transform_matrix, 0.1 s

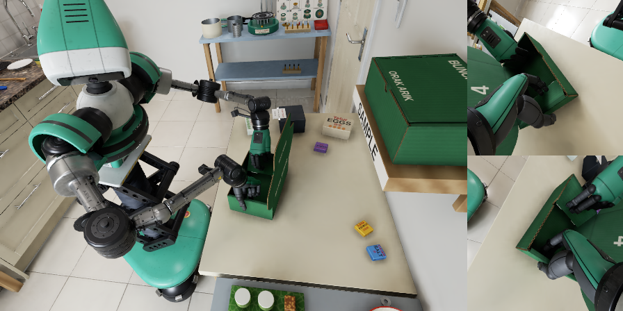R 531 -122 42, 10 -34 -93, 22 92 -31, 5, tips 15 31 123, 24 51 125, 5 52 124, -10 43 56, -22 42 51. L 562 83 62, 20 21 -96, 15 96 24, 54, tips 15 -13 125, 24 -82 125, 6 -81 125, -10 -40 66, -22 -39 59. Base. Camera 681 -636 784, -23 69 -69, 97 20 -11
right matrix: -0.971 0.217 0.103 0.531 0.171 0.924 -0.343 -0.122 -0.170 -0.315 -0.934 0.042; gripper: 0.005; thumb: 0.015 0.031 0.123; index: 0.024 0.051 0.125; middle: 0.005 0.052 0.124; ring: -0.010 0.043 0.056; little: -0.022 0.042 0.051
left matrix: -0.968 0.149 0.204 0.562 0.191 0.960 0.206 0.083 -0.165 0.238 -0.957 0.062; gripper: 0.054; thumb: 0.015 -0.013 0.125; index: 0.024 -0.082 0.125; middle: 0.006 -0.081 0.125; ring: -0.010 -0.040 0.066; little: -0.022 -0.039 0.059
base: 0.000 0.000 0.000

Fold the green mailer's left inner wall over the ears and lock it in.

right matrix: -0.970 0.221 0.098 0.531 0.172 0.914 -0.367 -0.124 -0.171 -0.340 -0.925 0.039; gripper: 0.000; thumb: 0.022 0.067 0.107; index: 0.021 0.040 0.120; middle: 0.005 0.037 0.116; little: -0.022 0.042 0.050
left matrix: -0.968 0.149 0.203 0.562 0.191 0.960 0.205 0.084 -0.165 0.237 -0.957 0.059; gripper: 0.051; thumb: 0.015 -0.016 0.125; middle: 0.006 -0.082 0.126; ring: -0.010 -0.040 0.067; little: -0.021 -0.038 0.059
